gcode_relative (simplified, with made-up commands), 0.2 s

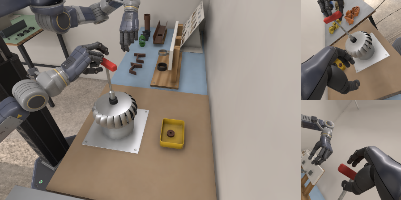R 377 121 343, 26 83 -49, 14 47 87, 45, tips 15 17 124, 24 76 125, 6 77 125, -10 41 66, -21 39 59. L 334 346 288, 0 0 -100, -34 94 0, 42, tips 15 -19 124, 24 -75 125, 6 -75 125, -10 -40 66, -21 -39 60. Base. Camera 768 -279 665, -33 65 -69, 89 45 0

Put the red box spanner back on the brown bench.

T1 G91 G1 X1.7 Y0.0 Z-0.3 A8.3 B-2.5 C-0.4 S45.3
T2 G91 G1 X0.0 Y0.0 Z0.0 A0.0 B0.0 C0.0 S41.8
